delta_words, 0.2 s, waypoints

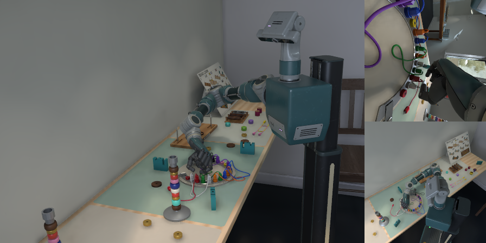R 14 646 1290, -42 66 -62, 83 0 -56, 11, tips 17 28 107, 17 66 108, 7 43 73, -10 41 62, -22 39 57. Base. Camera 699, -2 32 95, 100 6 0

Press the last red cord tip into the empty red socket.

R left 3 up 12 near 2 tipaway 2 ccw 2 tipright 1 close 1t501501499i500499501m500500502r500500502l501500502 B500500500
